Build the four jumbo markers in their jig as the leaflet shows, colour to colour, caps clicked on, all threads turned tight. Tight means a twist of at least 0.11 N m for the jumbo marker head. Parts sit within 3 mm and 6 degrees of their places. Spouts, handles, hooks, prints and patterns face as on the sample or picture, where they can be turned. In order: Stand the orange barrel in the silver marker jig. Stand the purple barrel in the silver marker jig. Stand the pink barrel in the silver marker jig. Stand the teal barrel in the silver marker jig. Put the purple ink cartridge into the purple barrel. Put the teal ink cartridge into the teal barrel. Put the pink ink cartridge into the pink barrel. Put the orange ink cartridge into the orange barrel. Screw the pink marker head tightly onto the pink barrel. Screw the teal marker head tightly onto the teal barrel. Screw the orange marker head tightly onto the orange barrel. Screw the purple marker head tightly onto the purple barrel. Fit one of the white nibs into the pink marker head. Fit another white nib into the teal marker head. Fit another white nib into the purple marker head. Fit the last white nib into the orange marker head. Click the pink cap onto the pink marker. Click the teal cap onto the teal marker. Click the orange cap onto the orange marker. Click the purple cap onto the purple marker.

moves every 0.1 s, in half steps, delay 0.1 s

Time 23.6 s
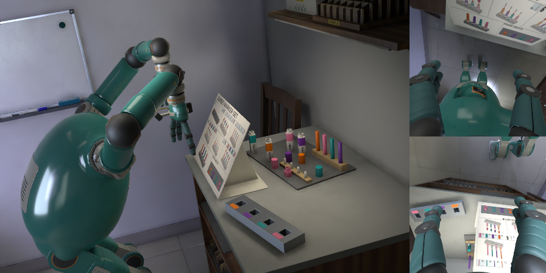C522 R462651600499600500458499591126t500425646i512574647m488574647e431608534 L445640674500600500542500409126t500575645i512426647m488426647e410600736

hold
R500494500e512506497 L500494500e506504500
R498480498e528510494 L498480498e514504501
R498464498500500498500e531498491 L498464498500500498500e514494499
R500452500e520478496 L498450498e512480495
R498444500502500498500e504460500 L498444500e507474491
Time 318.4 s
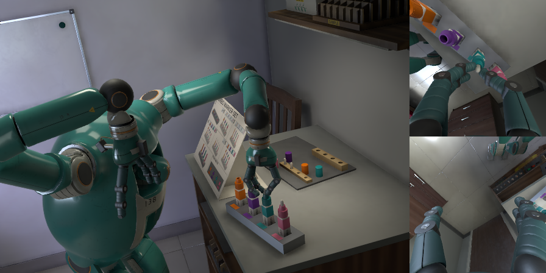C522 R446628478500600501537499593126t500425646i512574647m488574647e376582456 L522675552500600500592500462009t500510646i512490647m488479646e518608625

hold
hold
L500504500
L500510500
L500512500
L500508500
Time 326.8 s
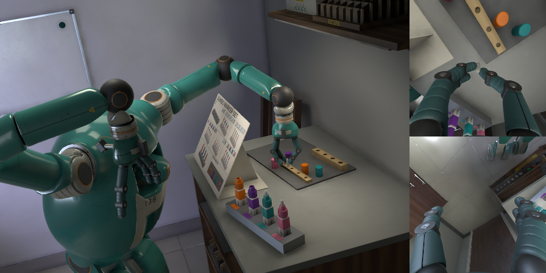C522 R446628478500600501537499593126t500425646i512574647m488574647e375582456 L547684616500600501596500471009t500511646i512490647m488479647e504610675

L460466411500502502500
L454464412500504500500
L447464415
L442466420498502500500
L437466423498502502500
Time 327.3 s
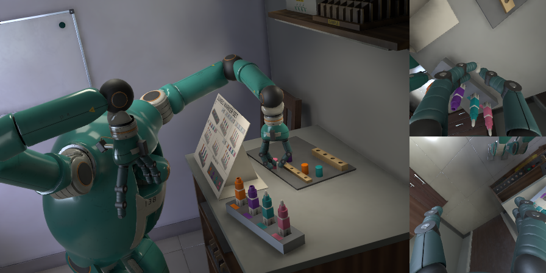C522 R446628478500600501537499593126t500425646i512574647m488574647e376582456 L535674593500600501595500469009t500511646i512490647m488479647e510607663

L434466428500504502500
L432468429e513476443
L433474432500502500500
L442486440500502500500
L455498455
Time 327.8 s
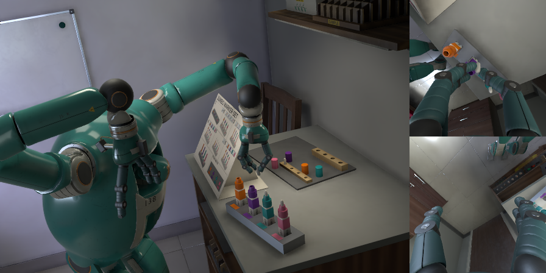C522 R446628478500600501537499593126t500425646i512574647m488574647e375582456 L517666573500600501594500467009t500511646i512490647m488479647e514602648

L473506474
L487514487
L495514495
L498508500
L500504500500502500500
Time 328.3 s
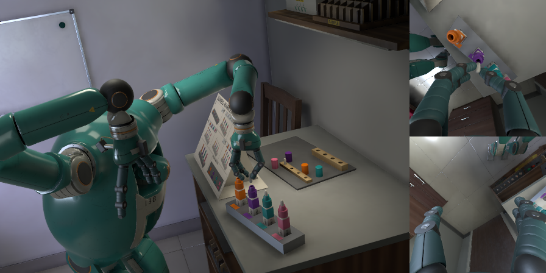C522 R446628478500600501537499593126t500425646i512574647m488574647e375582456 L512668568500600501594500467009t500511646i512490647m488479647e516603641

L502504500
hold
hold
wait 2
L500506500504500501500
L500514498506500499500
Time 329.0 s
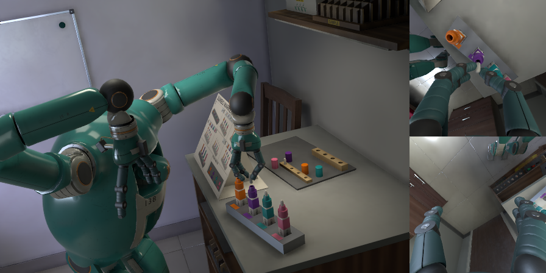C522 R446628478500600501537499593126t500425646i512574647m488574647e375582456 L512669568500600501594500466009t500511646i512490647m488479647e516603641

L498518498
L498514500502500500500
L500510500
L500508500
L500506500
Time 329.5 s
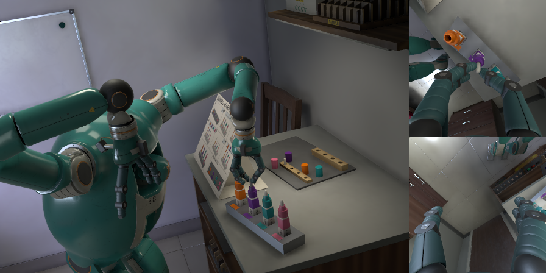C522 R446628478500600501537499593126t500425646i512574647m488574647e375582456 L512673568500600504594502466009t500511646i512490647m488479647e517605638

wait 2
Lt500500499i500500499
Lt500500499i500500499
Lt500501500i500499500m500499500
Lt500502500i500498500m500497500
Lt500503500i500497500m500496500
Lt500504500i500496500m500495500
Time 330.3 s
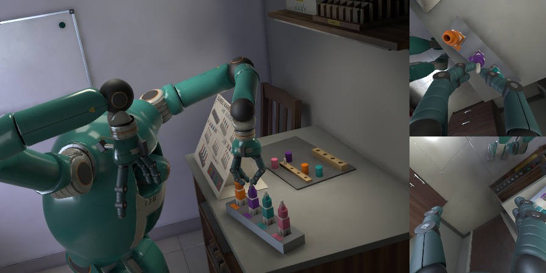C522 R446628478500600501537499593126t500425646i512574647m488574647e375582456 L512673568500600504594502466013t500513646i512489647m488477647e517605638

Lt500514500i500486500m500489500
Lt500520500i500480500m500482500
Lm500487500
Lm500495500
Lm500502500
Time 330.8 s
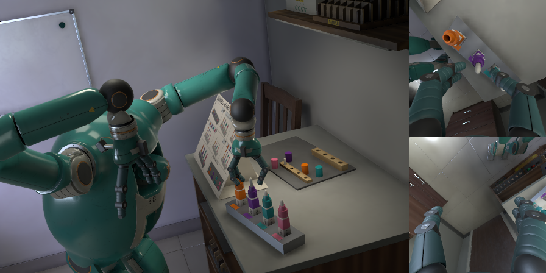C522 R446628478500600501537499593126t500425646i512574647m488574647e375582456 L512673568500600504594502466050t500532646i512469647m488461647e517605638

Lm500505500
L500502500m500505500
L500514500498500500500
L500532502
L502556502496500499500
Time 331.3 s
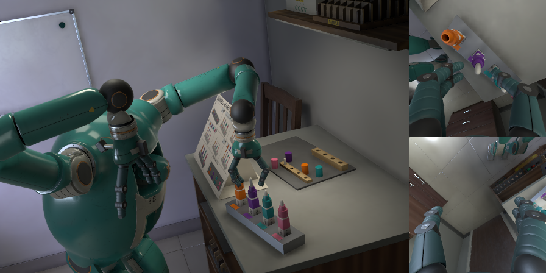C522 R446628478500600501537499593126t500425646i512574647m488574647e375582456 L512675568500600503594501466051t500534646i512467647m488466647e517606639

L502572502494500501500e507534508
L502574502e506534501
L502566500e506530493
L500548498e505524497
L498534500
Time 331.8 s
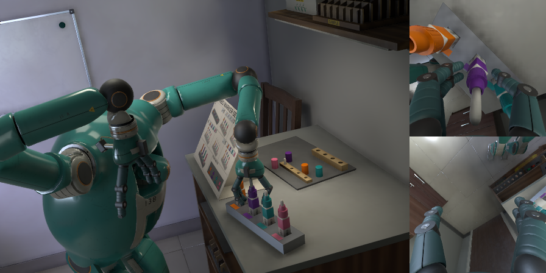C522 R446628478500600501537499593126t500425646i512574647m488574647e375582456 L513693568500600501594501466051t500534646i512467647m488466647e519614639

L500524500
L500526502
L500528502
L499530504500500500500
L500528502
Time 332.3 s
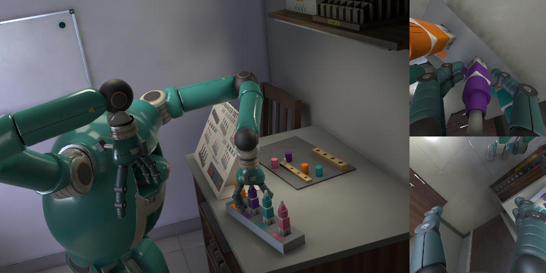C522 R446628478500600501537499593126t500425646i512574647m488574647e375582456 L513698568500600500594500466051t500534646i512467647m488466647e519618638

L497526503
L497526503
hold
hold
hold
L497510505t500497500i500503500m500504500
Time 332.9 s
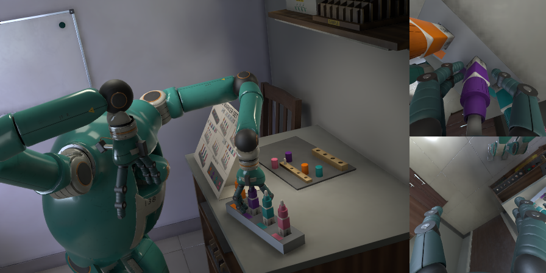C522 R446628478500600501537499593126t500425646i512574647m488574647e376582456 L513699567500600499594499466051t500534646i512467647m488466647e519618638

L497492505t500491498i500507499m500507499
L500462502t500497500i500503500m500504500
L500430500t500489497i500509498m500509498
L500418500t500502501i500499500m500499500
L498424500m500498500e490454506
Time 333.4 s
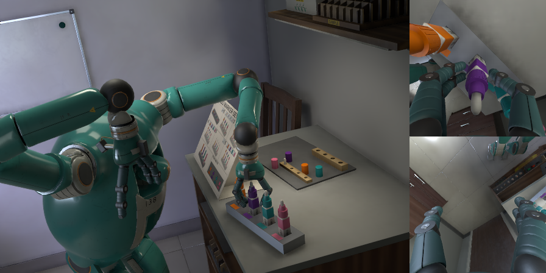C522 R446628478500600501537499593126t500425646i512574647m488574647e376582456 L513691568500600500594500466038t500528645i512472646m488472646e519614639

L498442498i500496501
L500460498
L500480500t500501500
L500486500
hold
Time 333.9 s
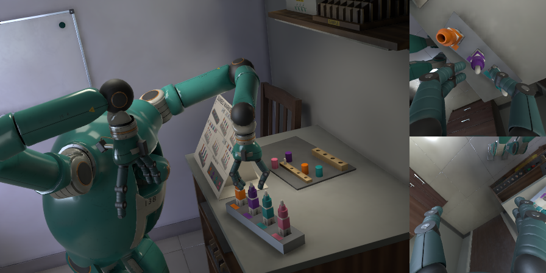C522 R446628478500600501537499593126t500425646i512574647m488574647e375582456 L512677568500600500594500466043t500530646i512471646m488471646e517607641

hold
hold
Lt500481500i500519500m500508500
Lt500480500
hold
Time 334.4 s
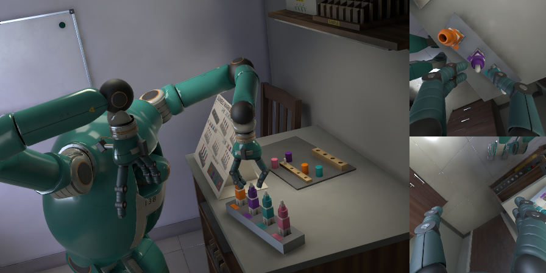C522 R446628478500600501537499593126t500425646i512574647m488574647e375582456 L512676568500600500594500466029t500522646i512479647m488474646e517606641

Li500508499
Li500503500
Li500502500
Lt500498499i500504500
Li500505499
Lt500497498i500506498
hold
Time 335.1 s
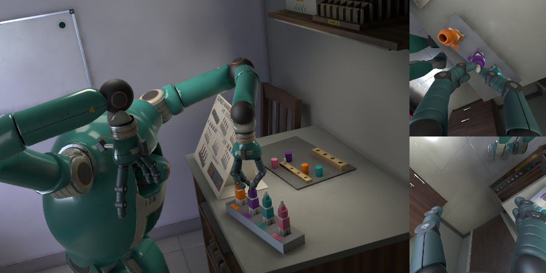C522 R446628478500600501537499593126t500425646i512574647m488574647e375582456 L512676568500600500594500466010t500511646i512490647m488479646e517606641

Lt500496498
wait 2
L500494500
L500488500
L500488500
L500494500
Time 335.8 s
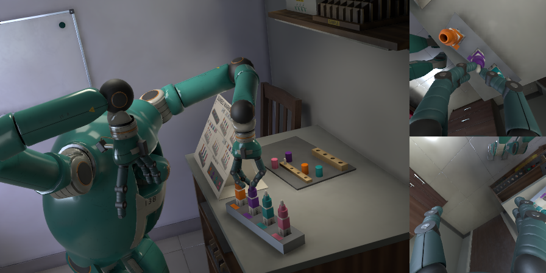C522 R446628478500600501537499593126t500425646i512574647m488574647e375582456 L512675568500600500594500466010t500511645i512491647m488479646e517606641

L500496500
hold
hold
hold
L500506500
L500510500
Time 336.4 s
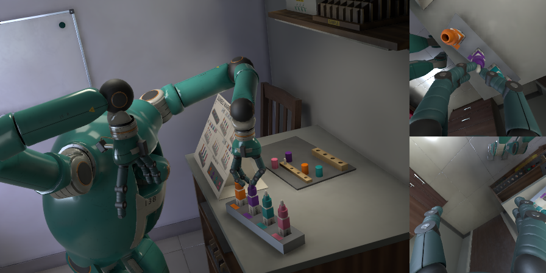C522 R446628478500600501537499593126t500425646i512574647m488574647e375582456 L512674568500600500594500466010t500511645i512491647m488479646e517605641

L500510500
L500508500
hold
L500502500
hold
